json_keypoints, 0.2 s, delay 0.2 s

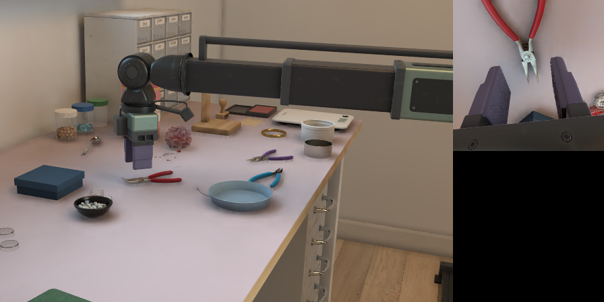R 791 105 50, 0 1 -100, -70 71 1, 44. Camera 222 1217 433, 31 -91 -28, -94 -33 4
{"arm": {"points": [791.4, 104.7, 169.8, 813.7, 82.6, 49.6, 768.6, 128.2, 50.0]}}

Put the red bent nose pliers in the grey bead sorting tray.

{"arm": {"points": [791.3, 104.8, 136.0, 813.6, 82.7, 15.8, 768.5, 128.3, 16.2]}}
